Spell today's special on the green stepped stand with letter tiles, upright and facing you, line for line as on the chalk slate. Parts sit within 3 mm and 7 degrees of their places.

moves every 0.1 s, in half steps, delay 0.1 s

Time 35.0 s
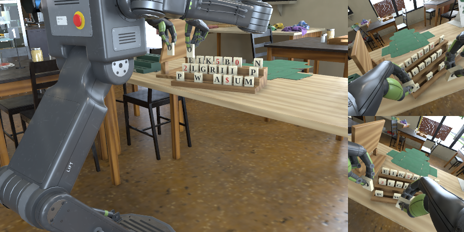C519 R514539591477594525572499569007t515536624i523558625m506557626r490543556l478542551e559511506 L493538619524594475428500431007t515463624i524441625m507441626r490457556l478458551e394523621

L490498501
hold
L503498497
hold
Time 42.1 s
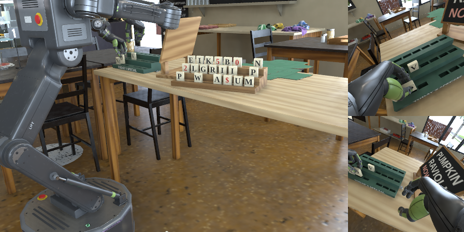C519 R447539677478594526575499566030t515524624i523569625m506569625r490540566l479539559e495511598 L420566749522594473421501439007t515464625i524442625m507442625r490457556l478458551e326529706

hold
hold
L500500497503496503500
L499502496504492507500
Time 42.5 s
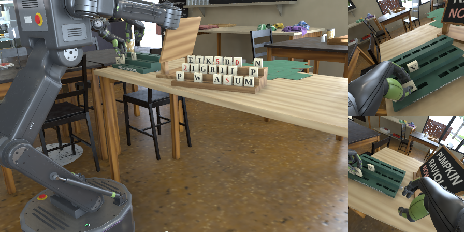C519 R447539677478594526575499566030t515524624i523569625m506569625r490540566l479539559e496511598 L420566749522594474421501438007t515464625i524442625m507442625r490457556l478458551e327529706

L497502497503494506500
L499502499
L501504499
L504506499
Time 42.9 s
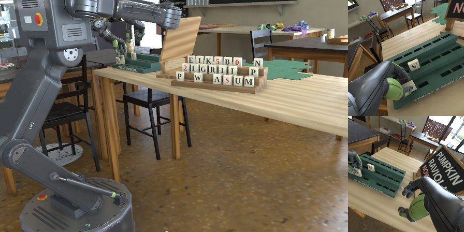C519 R447539677478594526575499566030t515524624i523569625m506569625r490540566l479539559e496511598 L419567749520595476424500435007t515464625i524442625m507442625r490457556l478458551e326529706

L501508499
L501508499
L500508497
L499508496
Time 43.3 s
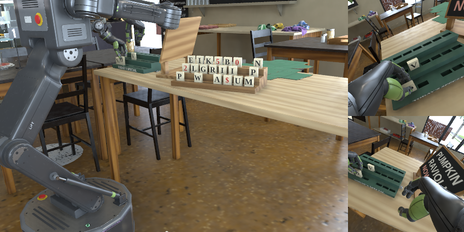C519 R447539677478594526575499566030t515524624i523569625m506569625r490540566l479539559e496511598 L420569749520595476424500436007t515464625i524442625m507442625r490457556l478458551e327529706

hold
L500500497
hold
hold
Lt501482494i498507498m499509496
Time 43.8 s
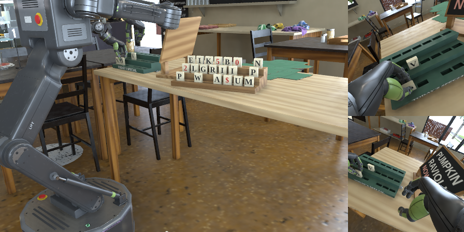C519 R447539677478594526575499566030t515524624i523569625m506569625r490540566l479539559e496511598 L420571749520595476424500436007t515464625i524442625m507442625r490457556l478458551e327530706

L500498497t500492497i499503499m499504498
L500500497t500501500i501500500m500499500
L500494497t500503500i501498500m500498500
L501484499t500504500i500496500m501496500
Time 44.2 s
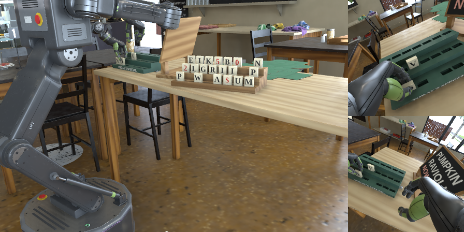C519 R447539677478594526575499566030t515524624i523569625m506569625r490540566l479539559e496511598 L420571749520595476424500436010t515466625i524441625m506441625r490457556l478458551e327530705

L500470500t500512500i501488500m500488500r500501502l500501502
L496460496501498501500t500521499i500479500m500479500r501503503l501502503e491480508
R497496491 L474448484503494503500t500518499i500483500m500483500r500502506l501502505
R493496484 L447442473503490503500t500511499m500490500r500501504l501501503
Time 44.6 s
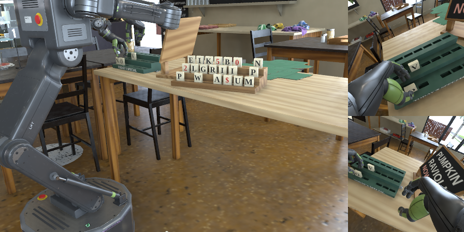C519 R447539677478594526575499566030t515524624i523569625m506569625r490540566l479539559e496511598 L419564748520595477424500435040t515480625i525425625m507426625r490460559l478460553e326528707

R491496478 L422458461501486504500t500503500r500500503
R488496476 L407478453503484506500r500500502l500500502
R488496476 L403498449503486506500r500500502
R490496474 L401508450503486506500r500500502
